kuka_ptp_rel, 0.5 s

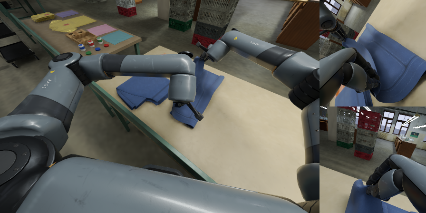R joints 82 47 -78 60 -134 41 -89, 820 -146 919, 45 27 -85, 83 -48 29, 0, tips 16 36 124, 24 52 125, 6 52 126, -13 48 121. L joints 75 42 -64 119 -131 87 -128, 441 -38 894, 13 23 -96, -85 53 1, 0, tips 15 -39 124, 24 -49 124, 6 -52 125, -13 -48 121. Torso joints 559. Base. Head 10 55. Camera 122 12 1303, 57 10 -82, 17 -99 0

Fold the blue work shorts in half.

R: PTP_REL {A1 0.31, A2 5.77, A3 -0.05, A4 5.44, A5 2.27, A6 2.04, A7 -1.43}
L: PTP_REL {A1 -0.24, A2 -2.54, A3 1.98, A4 -0.88, A5 1.34, A6 0.31, A7 -0.01}
